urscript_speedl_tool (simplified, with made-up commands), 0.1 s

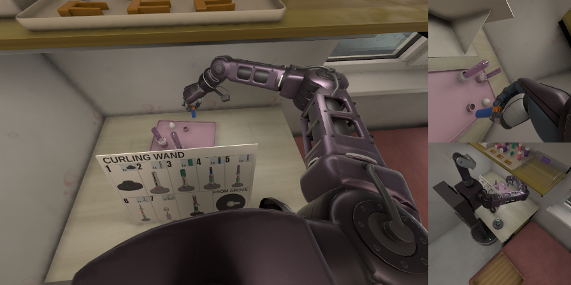R -86 430 410, -15 96 23, -94 -7 -34, 10, tips 13 27 104, 18 48 105, 3 51 106, -10 44 102, -23 46 92. Base. Camera 1357, 0 87 50, 100 0 0

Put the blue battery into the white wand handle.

speedl(in_tool([-0.002, -0.003, 0.000, 0.00, 0.00, 0.00]), a=5)
rq_move(255)
set_thumb([0.000, 0.000, 0.000])
set_index([0.000, 0.000, 0.000])
set_middle([0.000, 0.000, 0.000])
set_ring([0.000, 0.000, 0.000])
set_little([0.000, 0.000, 0.000])
set_base([-0.010, -0.001, -0.05])
